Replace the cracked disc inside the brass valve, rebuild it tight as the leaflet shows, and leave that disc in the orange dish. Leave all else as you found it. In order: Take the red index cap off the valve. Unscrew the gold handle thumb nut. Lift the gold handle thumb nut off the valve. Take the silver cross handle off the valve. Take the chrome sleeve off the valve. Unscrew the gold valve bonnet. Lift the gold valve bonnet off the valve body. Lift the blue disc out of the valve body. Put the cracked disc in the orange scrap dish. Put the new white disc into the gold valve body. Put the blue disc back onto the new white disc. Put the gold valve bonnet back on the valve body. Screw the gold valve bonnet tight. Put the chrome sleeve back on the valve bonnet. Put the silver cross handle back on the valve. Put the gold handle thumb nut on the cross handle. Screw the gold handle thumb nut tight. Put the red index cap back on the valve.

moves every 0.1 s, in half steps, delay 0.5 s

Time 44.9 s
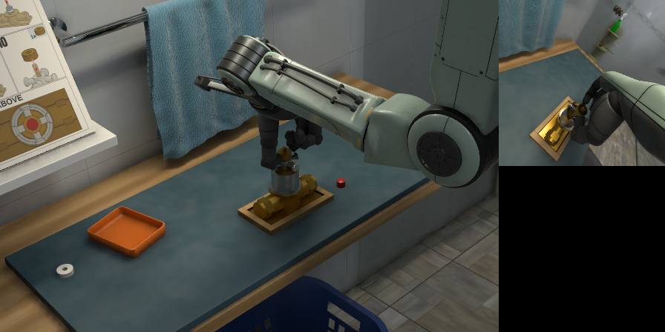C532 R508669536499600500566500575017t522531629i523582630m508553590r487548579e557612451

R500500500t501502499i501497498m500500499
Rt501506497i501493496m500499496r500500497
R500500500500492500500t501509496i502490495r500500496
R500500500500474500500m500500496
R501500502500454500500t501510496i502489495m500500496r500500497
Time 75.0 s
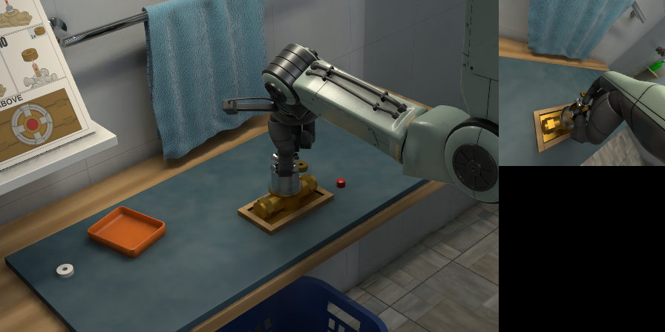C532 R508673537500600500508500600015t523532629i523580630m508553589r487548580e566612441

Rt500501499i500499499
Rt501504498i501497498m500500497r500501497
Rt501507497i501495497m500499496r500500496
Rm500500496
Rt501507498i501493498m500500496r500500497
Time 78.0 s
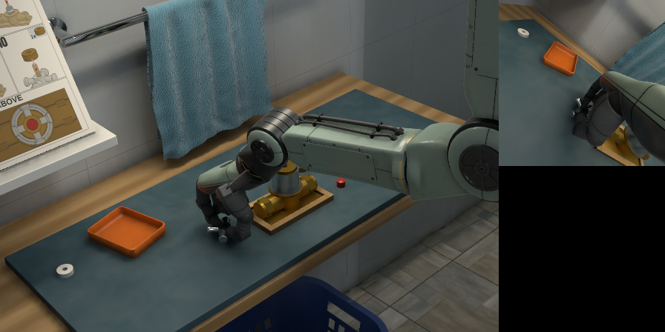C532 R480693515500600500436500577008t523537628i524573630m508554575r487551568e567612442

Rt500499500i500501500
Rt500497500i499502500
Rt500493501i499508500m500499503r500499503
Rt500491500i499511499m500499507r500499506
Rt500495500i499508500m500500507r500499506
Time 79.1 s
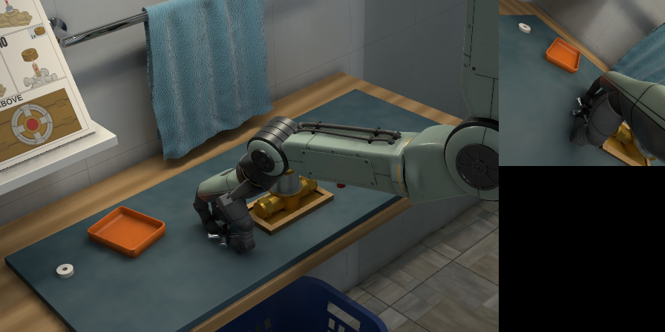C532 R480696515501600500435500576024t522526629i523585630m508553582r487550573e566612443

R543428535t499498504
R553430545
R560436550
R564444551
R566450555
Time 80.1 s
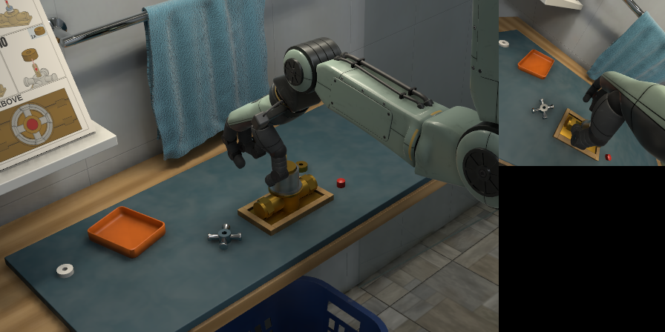C532 R496668528500600500435500576038t519517639i520595640m507552589r487548579e568611437

R501556502
R500556500t501503494i501497495
R500546500t502505491i502496492
R500534500t502505492i502496492
R500520500t501504496i501496496
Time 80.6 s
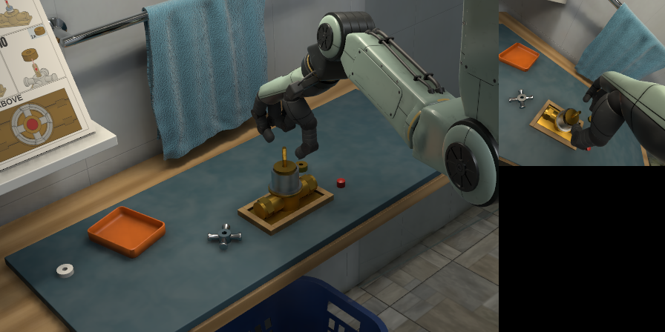C532 R507664537500600500435500576038t519517639i520595640m507552589r487548579e565612439

R499508498t501504498i501495498
R500502500t500501500
Rt500499502i500500499
Rt500502502i500498499m501500497r500500498
Rt500506501i500495499m501500496r500500496
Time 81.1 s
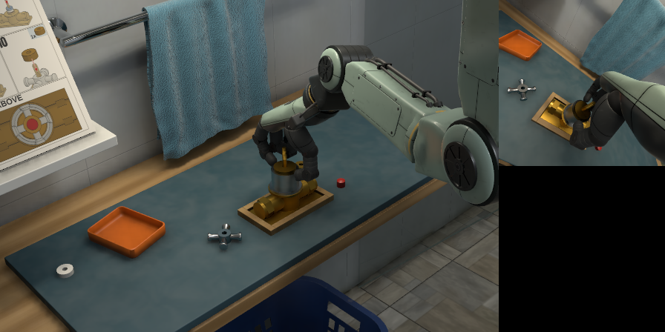C532 R507677537500600499435500576031t521521631i521591633m507552589r487548579e564612439

R499490498t501507499i501494499m500500496
R499474498t501507496i501494498m500500496r500500496
R500460500i501494498m500500496r500500497
R500452500m500500496r500500497
R500448500m500500496r500501497
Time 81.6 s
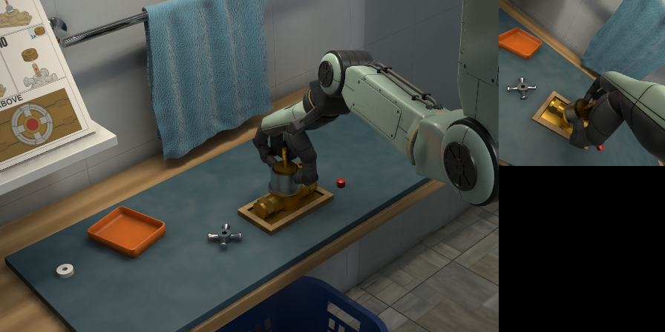C532 R507678537500600500435500576028t521523631i522588630m508552589r487548579e564612439

R500446500m500500496r500501497
R500446500
R500448500m500501497r500501497
R494458502
R480474503
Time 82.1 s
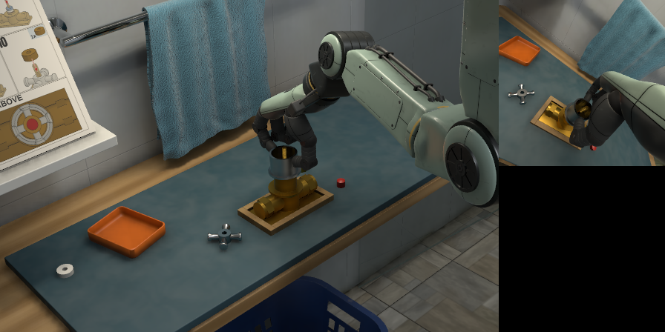C532 R507670537500600500435500576026t522525629i522587630m508553582r487548573e565612438

R458494505r500502499
R434516507
R418536506
R414550507
R415562509
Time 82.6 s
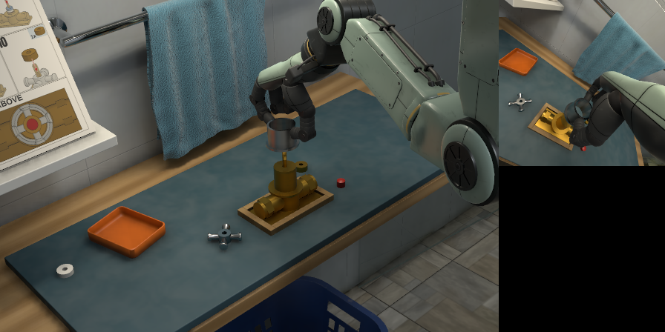C532 R507656537500600500435500576026t522525629i522587630m508554576r487550568e564612439

R421570507
R433578505
R447586504
R466578502
R486560501
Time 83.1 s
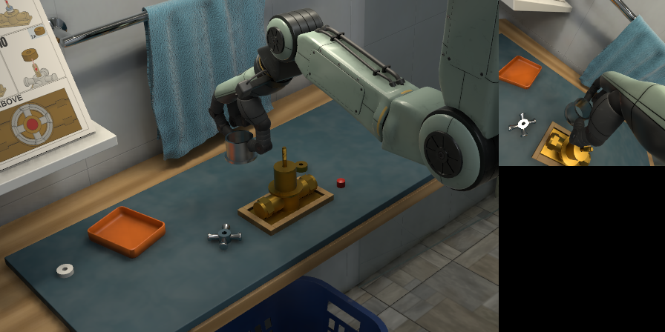C532 R487664539501600499435501576026t522525629i522587630m508554576r487552567e560612448

R497540500
R503522500
R503512500t500503499i500497499
Rt500500499i500499500
R500502500t500499500i500501500
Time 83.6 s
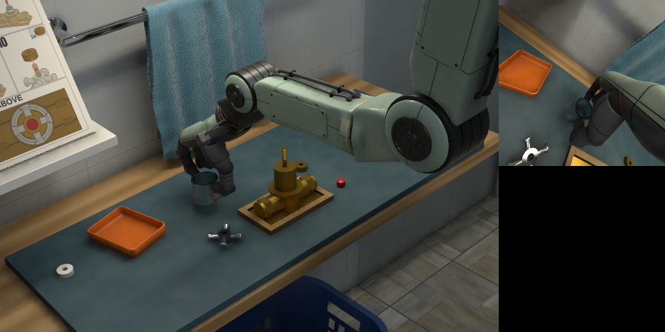C532 R472686540501600499435501576026t522525629i522587630m508554576r487552567e552611458

Rt500499500
Rt500499500i500501500
Rt500498500
Rt499494506i498505507m500500501r500500501
Rt499491512i498505510m500499506r500498505
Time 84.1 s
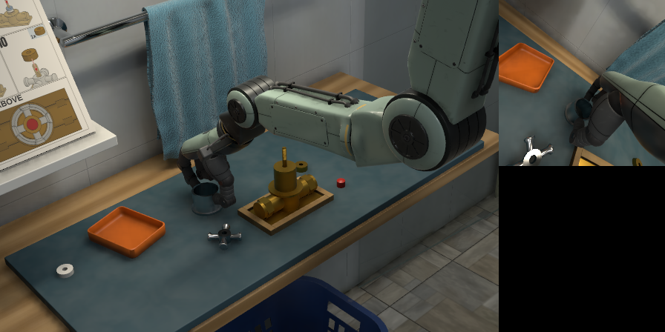C532 R472690540500600500435500576027t522525629i522588630m508554576r487552567e551611459

Rt496495509i498505508m500500507r500499506
Rt498499503m500500507r500499506
R500498500m500500507r500499506
R500484500m500499506r500498505
R502466499t501502497i500498498r500498504
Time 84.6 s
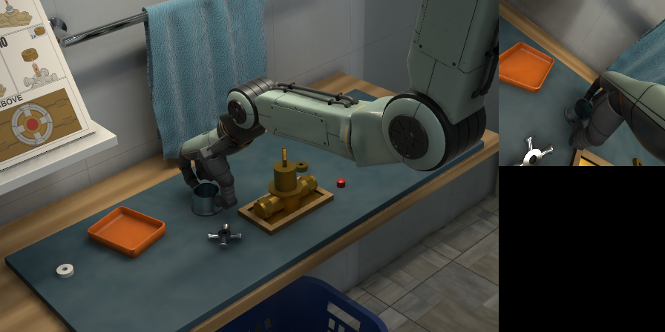C532 R472690540500600500435500576035t521520633i521593635m508553577r487552568e551611459

R504448499500506500500t502505491i502495492m500500502
R510436500500514500500
R520438497500530500500t501503497i500499499
R532444495499544498500t501505500i501495500m500500498r500501499
R537452496499552498500t500501499i500499498m499500500r500500501
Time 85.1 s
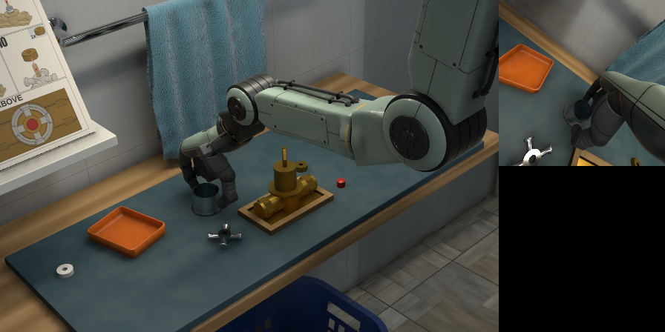C532 R472688540500600500435500576038t519517639i520596640m508552588r487549578e551611458

R542462495499558498500t500504500i501495498m500500499r500500499
R542470495499560498500t500509499i501491497m500500496r500500497
R542474495500560497500t501498499i500502499m500500501r500500501
R542478495500560497500t501497498i500504498r500500502
R542482495499560498500t500494499i499506499
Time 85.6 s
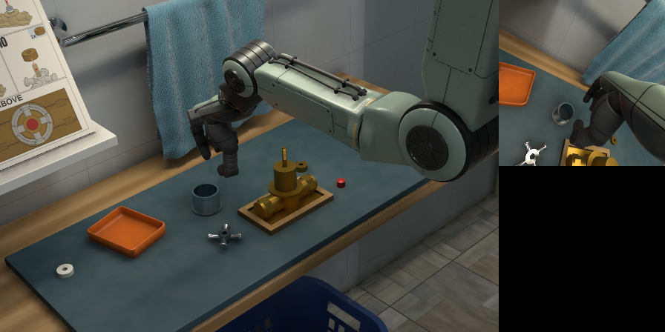C532 R476673540500600500453500588029t521523631i521590635m508553589r487548579e555612454

R542484495499560498500
R542486495500562497500
R542490495500562497500
R542494495499562498500
R542496495499560498500
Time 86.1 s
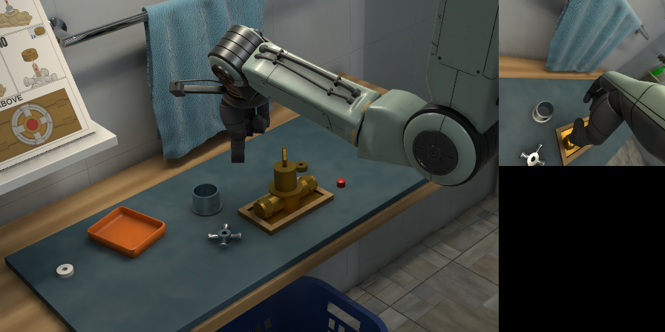C532 R489664538499600500514500599026t522525629i522588631m508552589r487548580e556612452

R539500495499558498500
R532506495498548497500
R522512498498536497500
R512524498499526498500
R504532499500520500500
